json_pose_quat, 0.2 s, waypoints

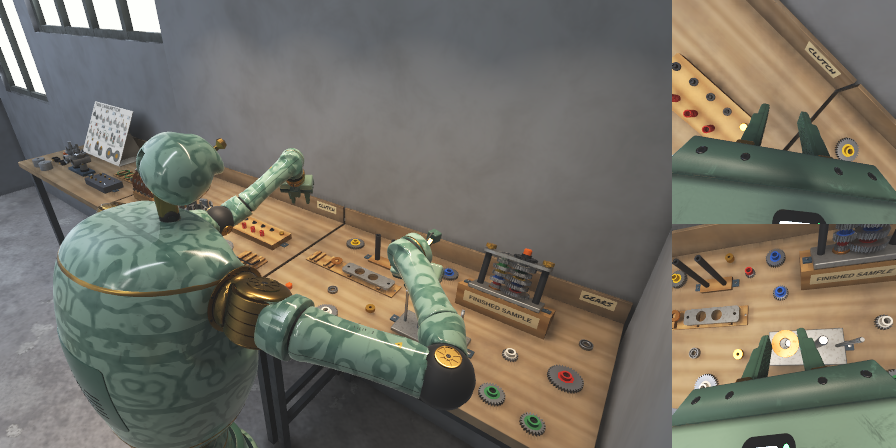R 515 -334 1009, 61 10 -78, 17 -99 0, 36. L 699 255 997, 42 26 -87, 53 -85 0, 41. Base. Camera -255 -688 1648, 67 55 -49, 63 -78 -2
{"right": {"position": [0.515, -0.334, 1.009], "rotation": [0.028, -0.941, -0.080, -0.328], "gripper": 0.036}, "left": {"position": [0.699, 0.255, 0.997], "rotation": [0.071, -0.930, -0.267, -0.244], "gripper": 0.041}, "base": [0.000, 0.000, 0.000]}

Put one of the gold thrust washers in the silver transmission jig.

{"right": {"position": [0.517, -0.336, 1.006], "gripper": 0.000}}
